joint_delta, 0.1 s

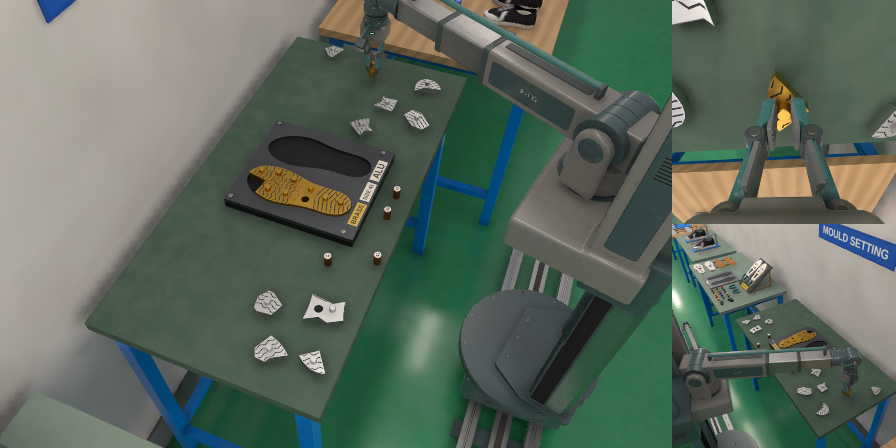R joints 14 90 120 119 0 -89 -115, 730 -167 917, 0 0 -100, 98 19 0, 13. Torso joints 659. Base. Camera -13 1063 2009, 36 -50 -79, -82 -58 -1

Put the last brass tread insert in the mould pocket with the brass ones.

R456529495495499471685487 B500500500
